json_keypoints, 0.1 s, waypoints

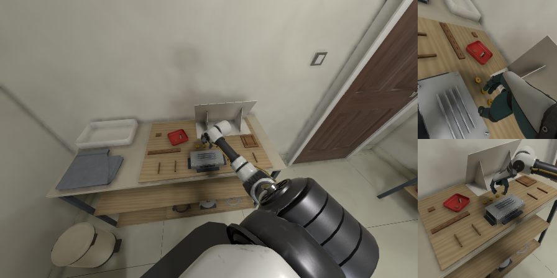R 519 -422 108, 0 0 -100, 100 -2 0, 38, tips 15 20 125, 24 74 126, 6 73 125, -10 40 66, -21 39 60. Base. Head -39 45. Camera 53 -57 760, 55 -44 -71, -63 -78 0
{"arm": {"points": [518.8, -421.6, 227.7, 489.9, -421.1, 107.7, 548.2, -422.0, 107.8], "thumb": [15.1, 20.3, 124.6], "index": [24.1, 73.8, 125.7], "middle": [6.5, 73.5, 125.5], "ring": [-9.9, 40.3, 66.5], "little": [-21.4, 39.2, 59.9]}, "base": [0.0, 0.0, 0.000], "head": [-0.681, 0.792]}

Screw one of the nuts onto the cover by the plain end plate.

{"arm": {"points": [519.2, -420.5, 227.6, 490.5, -420.1, 107.5, 548.3, -421.0, 107.6], "thumb": [15.1, 20.4, 123.8], "index": [23.5, 74.0, 125.2], "middle": [6.5, 73.0, 125.9], "ring": [-9.9, 40.3, 66.6], "little": [-21.2, 39.2, 60.0]}, "base": [-10.5, -16.4, 0.035], "head": [-0.675, 0.791]}
